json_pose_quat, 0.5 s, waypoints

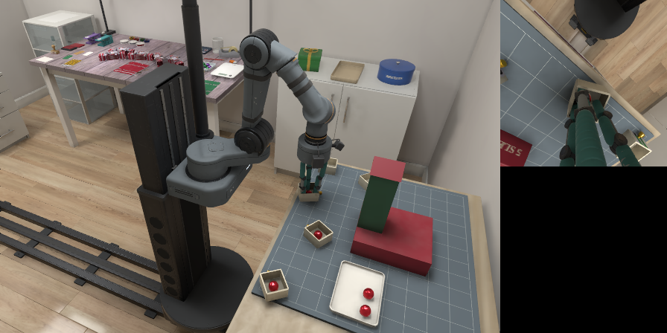R 390 81 42, 1 1 -100, -100 7 0, 33. Base. Camera 561 -795 804, -32 73 -61, 92 40 0
{"arm": {"position": [0.390, 0.081, 0.042], "rotation": [0.004, -0.683, 0.731, 0.000], "gripper": 0.033}, "base": [0.000, 0.000, 0.000]}

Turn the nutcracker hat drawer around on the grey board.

{"arm": {"rotation": [0.004, -0.804, 0.595, 0.002], "gripper": 0.034}}
